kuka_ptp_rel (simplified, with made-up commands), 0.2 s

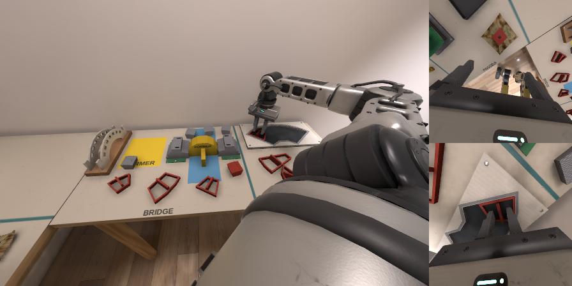R joints 122 100 -126 90 -95 86 -105, 310 -575 38, 0 0 -100, 99 14 0, 27. L joints 120 45 -107 83 110 -98 36, 486 267 243, 0 0 -100, 0 -100 0, 110. Torso joints 304. Base. Head -46 42. Camera 98 -61 424, 51 -54 -67, -73 -69 0

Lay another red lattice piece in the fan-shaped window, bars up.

R: PTP_REL {A1 0.74, A2 -0.07, A3 4.45, A4 4.00, A5 0.45, A6 5.19, A7 6.15}
